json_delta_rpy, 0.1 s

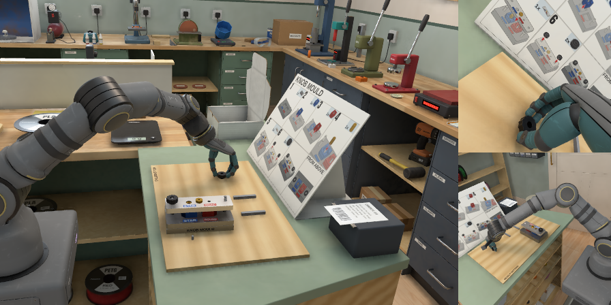R 562 244 885, 1 1 -100, 99 -16 0, 22, tips 13 21 105, 20 56 106, 5 56 106. Base. Camera 305 -785 1398, 24 89 -39, 97 -23 5

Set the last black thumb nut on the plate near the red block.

{"arm": {"position": {"x": 0.3, "y": -0.1, "z": 0.7}, "grip": 0.05, "thumb": {"thumb_x": 0.1, "thumb_y": 3.6, "thumb_z": -1.6}, "index": {"index_x": 0.0, "index_y": -2.2, "index_z": -0.6}, "middle": {"middle_x": 0.0, "middle_y": -2.0, "middle_z": -1.1}}}
